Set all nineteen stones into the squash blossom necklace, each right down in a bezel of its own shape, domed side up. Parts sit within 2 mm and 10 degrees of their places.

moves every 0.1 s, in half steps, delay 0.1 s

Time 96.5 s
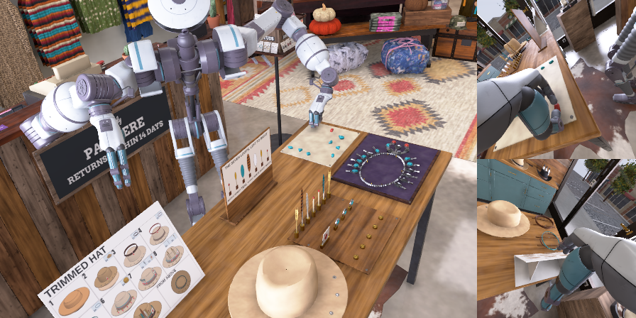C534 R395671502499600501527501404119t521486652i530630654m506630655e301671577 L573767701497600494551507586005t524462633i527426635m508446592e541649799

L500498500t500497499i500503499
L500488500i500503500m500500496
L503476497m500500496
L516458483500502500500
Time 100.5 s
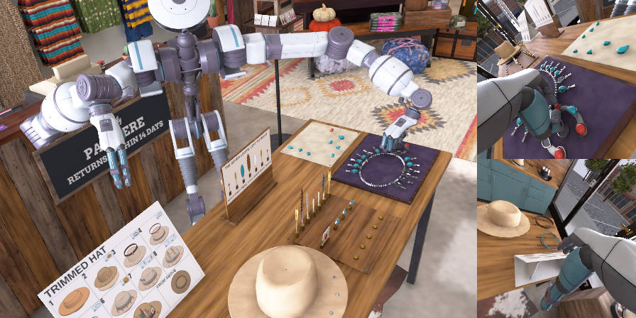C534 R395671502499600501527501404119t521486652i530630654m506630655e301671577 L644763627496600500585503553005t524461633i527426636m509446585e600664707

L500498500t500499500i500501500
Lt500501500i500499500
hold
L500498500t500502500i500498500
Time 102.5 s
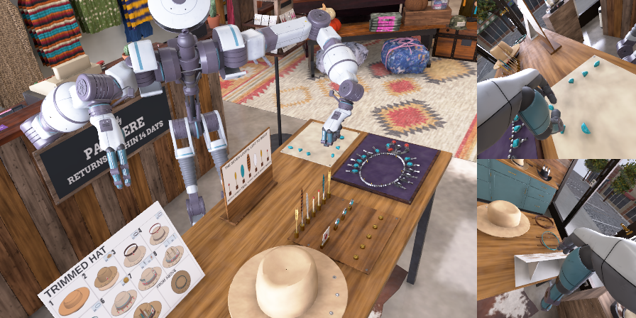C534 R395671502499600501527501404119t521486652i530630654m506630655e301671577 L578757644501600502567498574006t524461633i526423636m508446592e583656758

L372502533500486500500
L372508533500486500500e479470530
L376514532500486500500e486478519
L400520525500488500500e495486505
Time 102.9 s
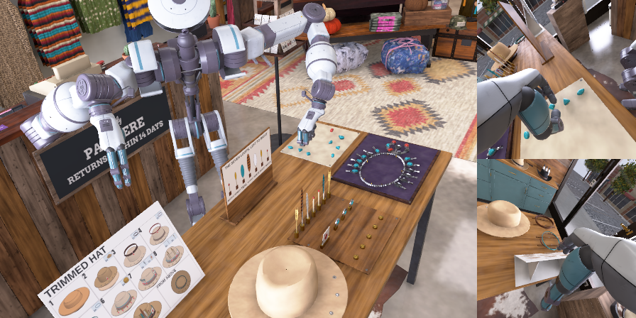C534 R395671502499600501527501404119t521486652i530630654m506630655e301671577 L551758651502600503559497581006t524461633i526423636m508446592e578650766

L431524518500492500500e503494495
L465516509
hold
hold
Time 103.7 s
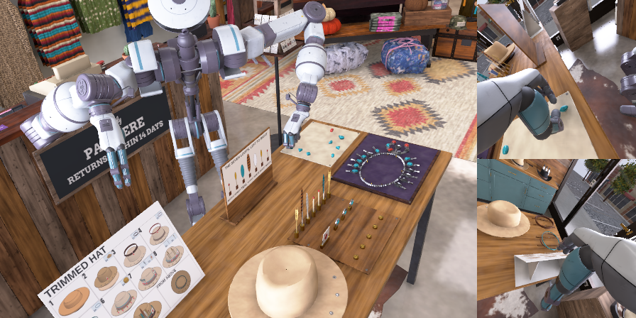C534 R395671502499600501527501404119t521486652i530630654m506630655e301671577 L538762654502600503555496583006t524461633i526423636m508446592e577648766

L490520508
L492518507i500502500
L495514503t500496500i501505500
L498510500i501505500
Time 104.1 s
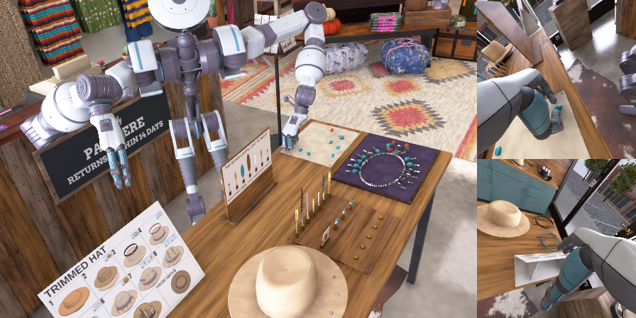C534 R395671502499600501527501404119t521486652i530630654m506630655e301671577 L536766656502600503555496583006t524461633i526424636m508446592e578649765

Lt500496500i501505500
Lt500497500i500505500
Lt500497500i500505500
Lt500500499i500501499
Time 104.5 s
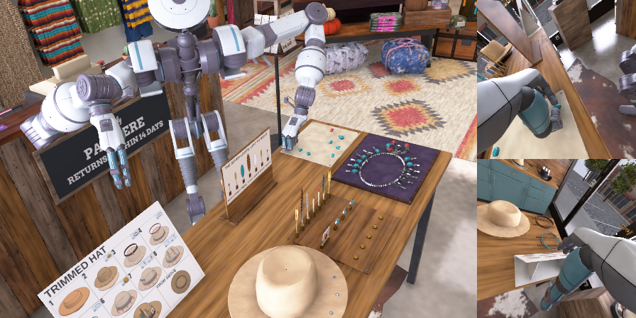C534 R395671502499600501527501404119t521486652i530630654m506630655e301671577 L536767655502600503555496583000t524457633i527429636m508446592e579649764

Lt501499499i501502498m501500497
Lm501500496
L500500500t500497499i500503499
L500490500m500500496
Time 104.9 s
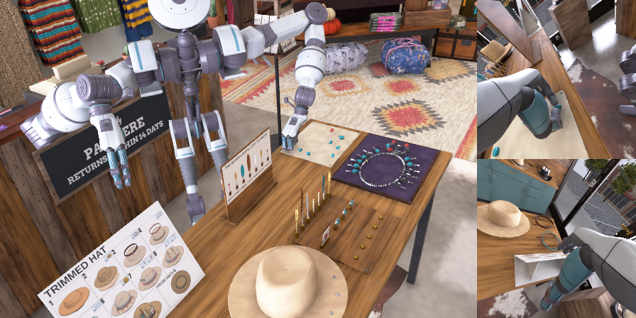C534 R395671502499600501527501404119t521486652i530630654m506630655e301671577 L536767655502600503555496583000t524457633i528430635m509446589e579649764

L504476499
L521458488m500500497e485496521
L544448475500498500500
L575464457
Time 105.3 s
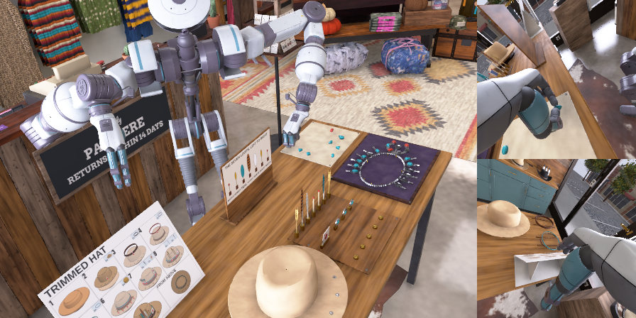C534 R395671502499600501527501404119t521486652i530630654m506630655e301671577 L539760654502600503555496583000t524457633i527430635m509446585e577648766

L599488442e523520468
L615500433500498500500e530530455
L617502431e533524452
L615500433e534522446
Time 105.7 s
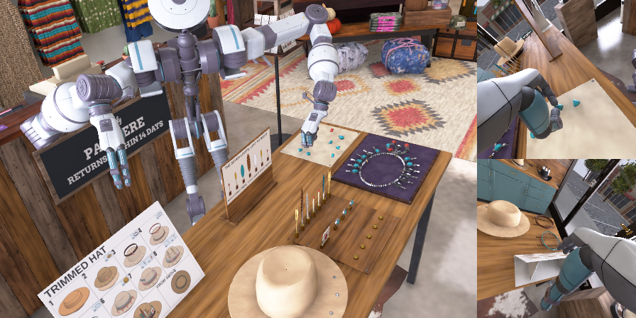C534 R395671502499600501527501404119t521486652i530630654m506630655e301672577 L560757642501600503554497584000t524457633i527430635m509446585e580651762

L613500435500498498500e533524444
L612500436
L613500435500498498500
L613498433
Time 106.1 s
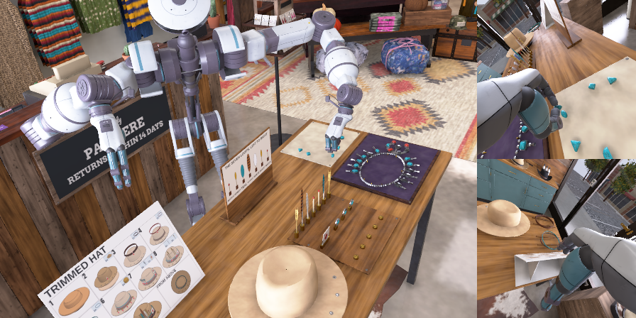C534 R395671502499600501527501404119t521486652i530630654m506630655e301672577 L584757629501600503553496585000t524457633i527430635m509446585e587656750

L613502435500498498500
L613500435498496498500
L613500435
L615500435
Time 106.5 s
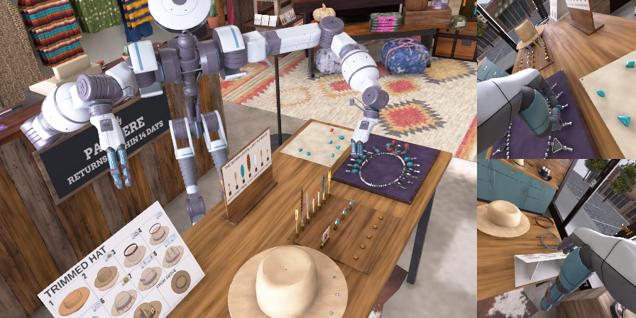C534 R395671502499600501527501404119t521486652i530630654m506630655e301672577 L608757615501600503552497585000t524457633i527430635m509446585e594659735

L615502435500498498500
L613502435e520508398
L613502435501498496500
L613500433
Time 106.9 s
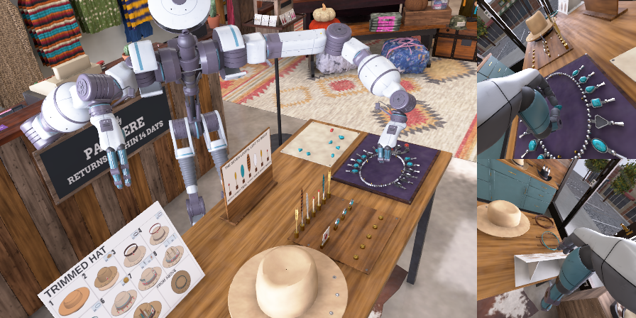C534 R395671502499600501527501404119t521486652i530630654m506630655e301672577 L632757601500600503551497586000t524457633i527430635m509446585e599662715

L607508440501498496500
L587506449
L563506467503498497500
L532504484
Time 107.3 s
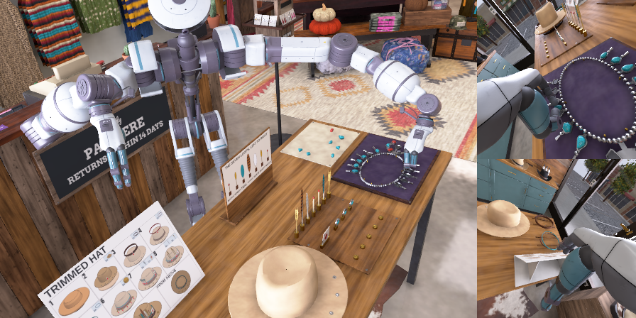C534 R395671502499600501527501404119t521486652i530630654m506630655e301671577 L652758589501600503550497586000t524457633i527430635m509446585e600666690

L511504496
L502502502t501497499m500499499
Lm500499500
L500502502498498500500
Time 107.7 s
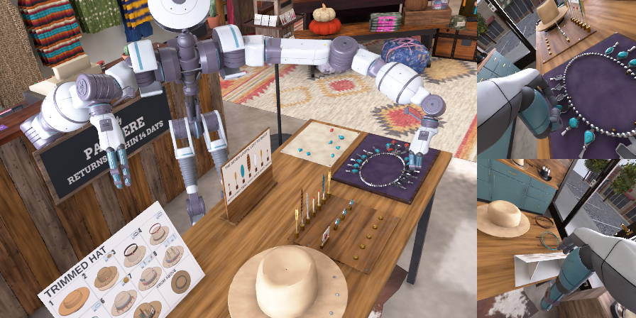C534 R395671502499600501527501404119t521486652i530630654m506630655e301671577 L655758588502600504550496587000t524457633i527430636m509446584e599667684

L495510505499496504500
L490518508498492508500
L489518506498494508500
L493516505499496506500
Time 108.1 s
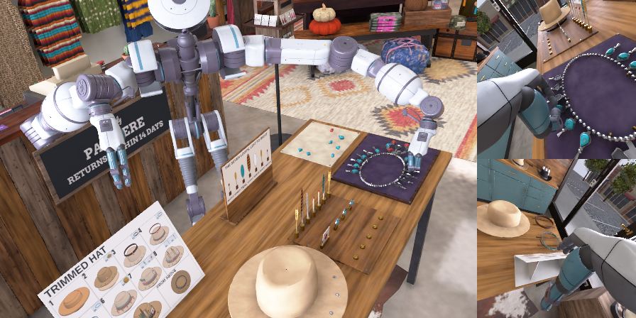C534 R395671502499600501527501404119t521486652i530630654m506630655e301671577 L653760589499600503547498588000t524457633i527430636m509445585e600668685

L498512502
L500510500
L500508500
L500508502
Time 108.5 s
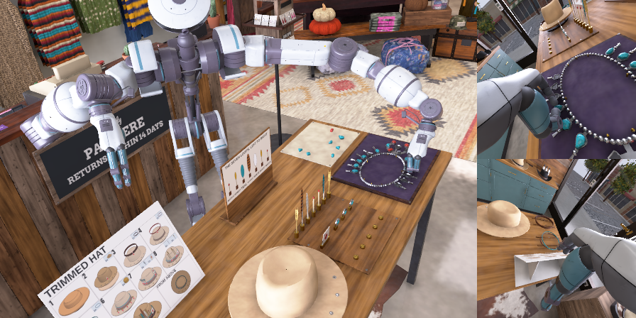C534 R395671502499600501527501404119t521486652i530630654m506630655e301671577 L653763589497600502546500589000t524457633i527430636m509445585e599669685

hold
L500502500
hold
hold
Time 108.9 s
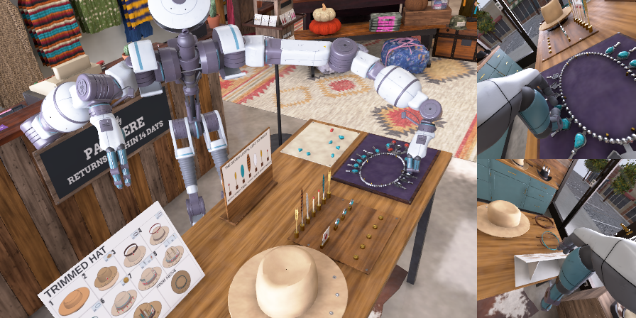C534 R395671502499600501527501404119t521486652i530630654m506630655e301671577 L653763589497600502546500589000t524457633i527430636m509445585e599670685

L500500500t500499499i500501500
Lt500499500i500501500
Lt500501500i500499500
L500498500
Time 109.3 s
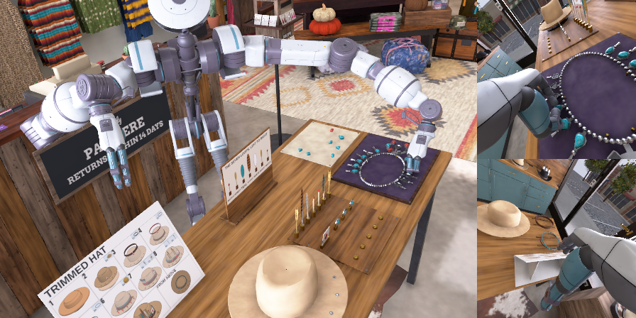C534 R395671502499600501527501404119t521486652i530630654m506630655e301671577 L653763589497600502546500589000t524457633i527430636m509445585e599670685

Lt500502500i500498500
L500494500t500503500i499495500m500500503
L500488500t500501500m500501505e502490500
L498480502t500499500i500498500m500500506e503484507
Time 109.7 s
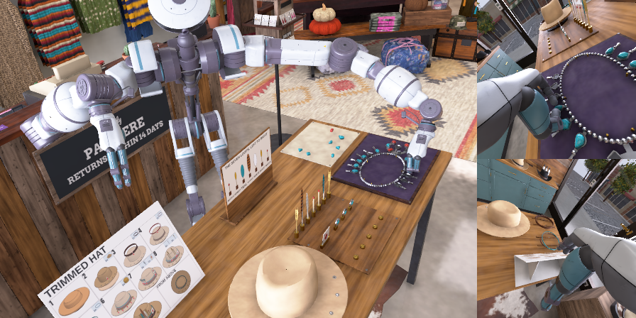C534 R395671502499600501527501404119t521486652i530630654m506630655e301671577 L653762589497600502546499589003t524459633i527427636m509445587e599669686

L479474512500510500500t500502500i500497500
L454474525500522500500m499500503
L421482542500538500500
L395492557500552498500m500500501
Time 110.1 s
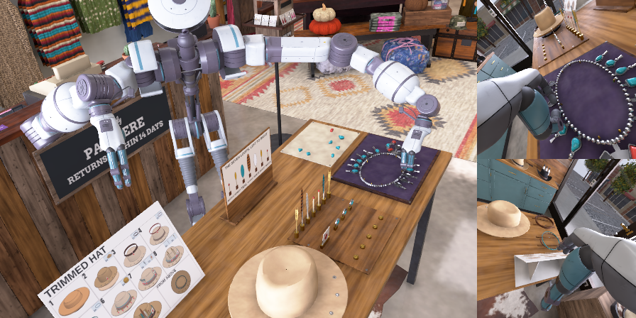C534 R395671502499600501527501404119t521486652i530630654m506630655e301671577 L646758593498600502555499584006t524461633i527423636m508446592e600666691

L384498565500558498500
L381500566500558500500
L381500566500558502500
L382500564502560500500
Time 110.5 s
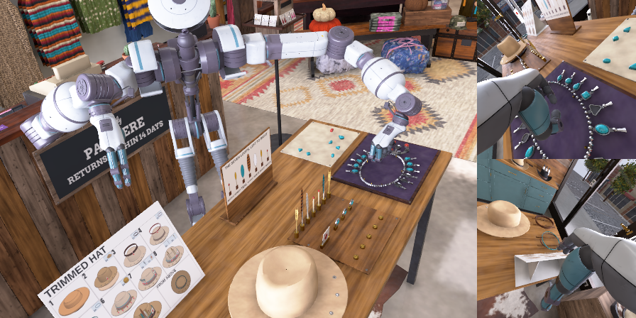C534 R395671502499600501527501404119t521486652i530630654m506630655e301671577 L622757606502600502583498555007t524462633i527423636m509446593e600663706

L382502564502560500500
L382502564502560502500
L381508566502558502500
L386514563500556502500
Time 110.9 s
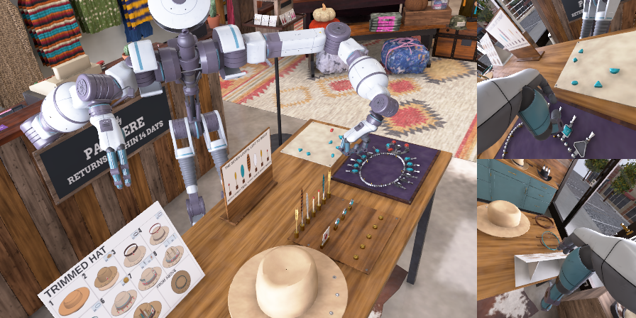C534 R395671502499600501527501404119t521486652i530630654m506630655e301671577 L597757619503600500599497515007t524462633i527423636m509446593e599661717

L409524552500546502500
L435526535502532502500
L465520519503518503500
hold
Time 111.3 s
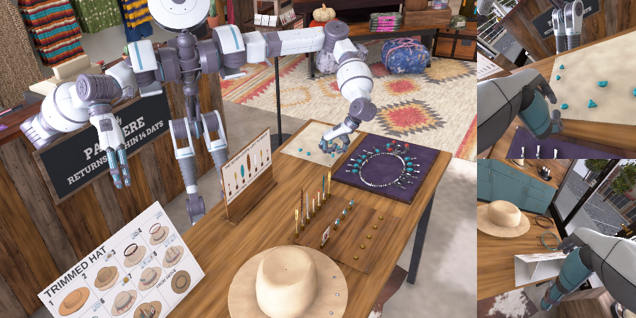C534 R395671502499600501527501404119t521486652i530630654m506630655e301671577 L580762629504600499599496486007t524462633i527423636m509446593e598661721

hold
hold
L500508508
L503514515
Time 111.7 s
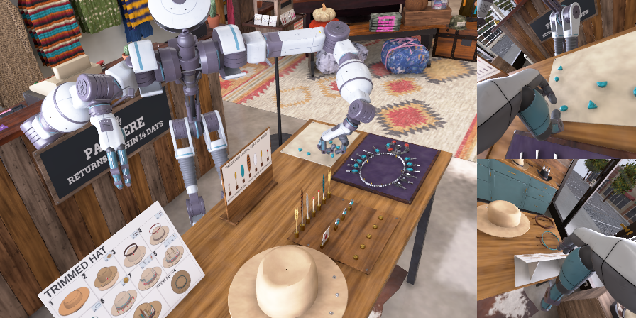C534 R395671502499600501527501404119t521486652i530630654m506630655e301671577 L580762629503600500599497485007t524462633i527423636m509446593e598661720

L503518513
L502518509t500497500i500502500
L501514504t500494500i500505500
L500510500i500505500
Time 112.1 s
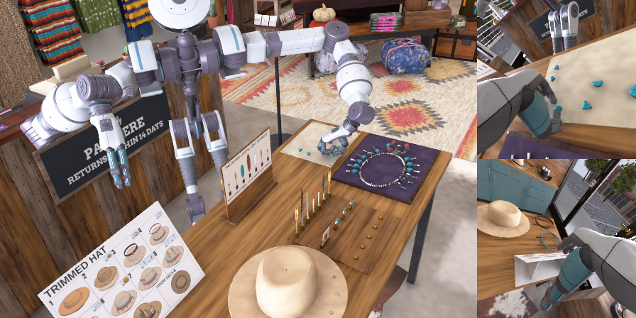C534 R395671502499600501527501404119t521486652i530630654m506630655e301671577 L580766632503600500599497485005t524460633i527424636m509446593e598661721

Lt500496500i500506500
L500502500t500497500i501506500
Lt500501499i500501499
Lt501500498i501502498m500500497
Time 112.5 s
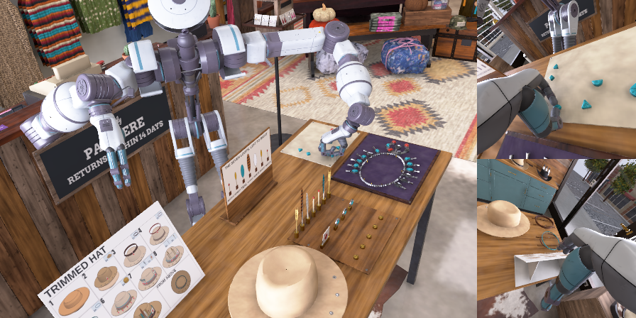C534 R395671502499600501527501404119t521486652i530630654m506630655e301671577 L580767631503600500599497485000t524456634i527429637m509446593e598661721

Lt501499498m500501496
Lt500497499i500503499
L500498500m500500496
L500488500
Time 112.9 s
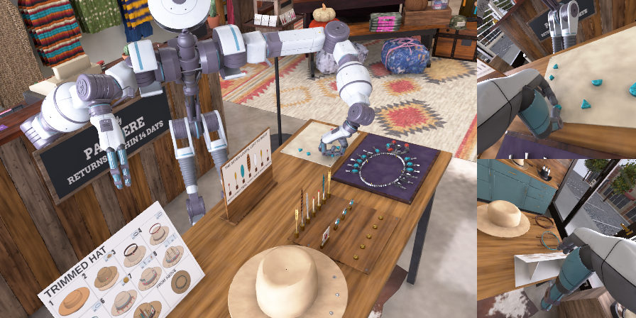C534 R395671502499600501527501404119t521486652i530630654m506630655e301671577 L580767632503600500599497485000t524457633i527429635m509446589e598661721

L502476498500498500500m500500497
L517458487500490500500m500500498
L537448473500480500500
L566462453500466500500
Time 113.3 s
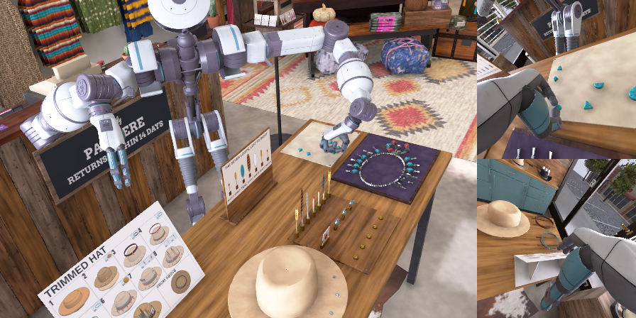C534 R395671502499600501527501404119t521486652i530630654m506630655e301671577 L582760630503600500599497490000t524457633i527429636m509446585e597660722

L585486437500456500500
L596502427500450500500
L598504425500448500500
L598502427498448498500
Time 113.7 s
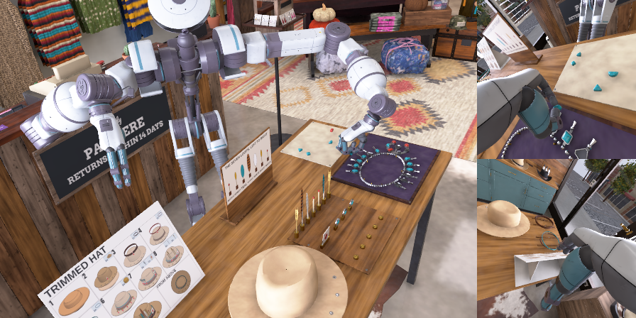C534 R395671502499600501527501404119t521486652i530630654m506630655e301671577 L600757617502600501598498521000t524457633i527429636m509446585e598661717

L595500429498448498500
L595500429498448498500
L597500429498448498500e503508449
L598502427498448498500e502506445
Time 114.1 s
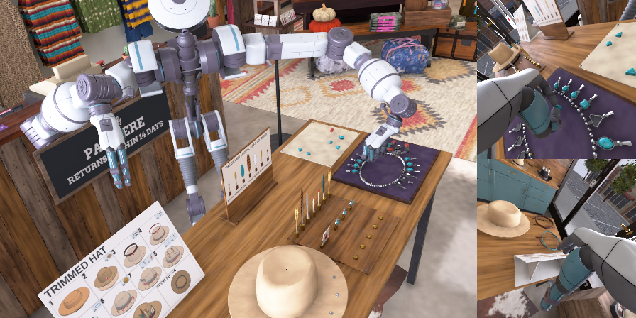C534 R395671502499600501527501404119t521486652i530630654m506630655e301671577 L620757602501600503583498556000t524457633i527429636m509446585e600664707

L596502425498448498500e501508439
L596506427499450496500
L593502430499450496500
L576504445499460496500
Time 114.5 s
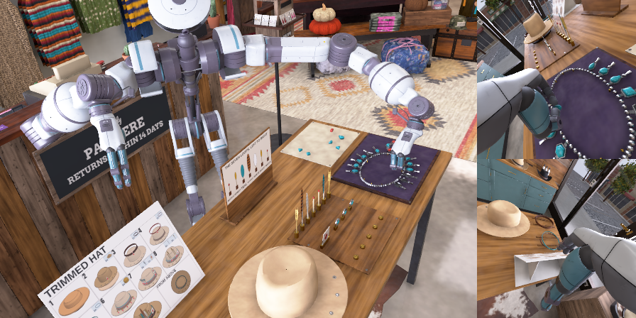C534 R395671502499600501527501404119t521486652i530630654m506630655e301672577 L641757587500600503557497582000t524457633i527429636m509446585e600667693

L552506460499472496500
L527506479499484496500
L510502494498494498500
hold
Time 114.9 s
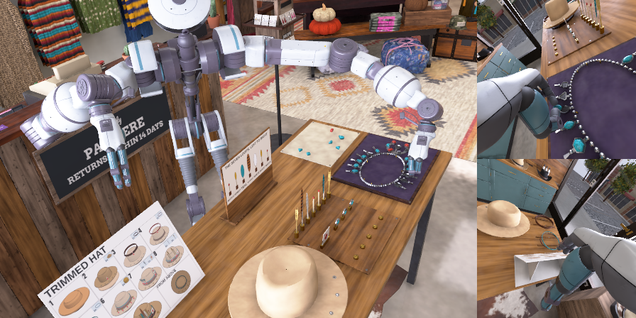C534 R395671502499600501527501404119t521486652i530630654m506630655e301672577 L650758580500600503541497591000t524457633i527429636m509446585e599669684

hold
L493510503498500500500
L487518505497500503500
L486520507
